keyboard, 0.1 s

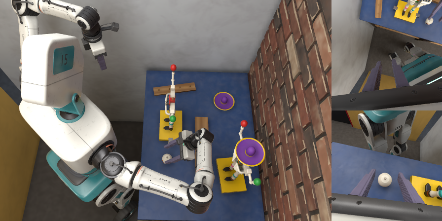R 24 1368 440, -59 81 -3, -5 0 100, 66. L -254 1017 717, 0 100 -1, 39 0 -92, 30. Base. Camera 1474, 1 90 44, 100 -1 0

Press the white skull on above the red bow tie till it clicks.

R> f7
